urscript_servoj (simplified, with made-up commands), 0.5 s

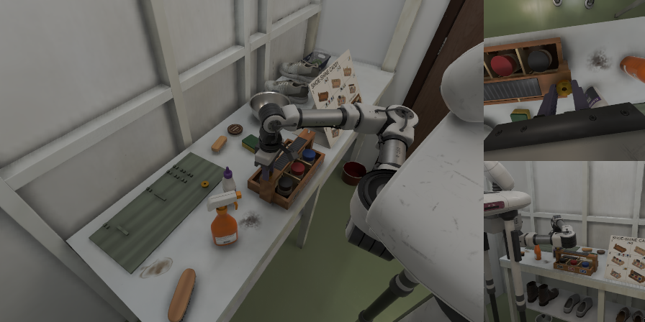R joints 75 92 -81 130 -83 96 -142, 599 -64 139, 0 0 -100, -29 96 0, 27. Torso joints 683. Base. Camera 205 398 795, 53 -47 -70, -68 -73 -3
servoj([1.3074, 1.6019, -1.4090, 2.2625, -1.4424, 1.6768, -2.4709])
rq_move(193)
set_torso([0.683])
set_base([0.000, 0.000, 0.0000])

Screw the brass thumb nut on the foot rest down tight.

servoj([1.3192, 1.6683, -1.4409, 2.2598, -1.4126, 1.6089, -1.3910])
rq_move(255)
set_base([0.000, 0.000, -0.0005])
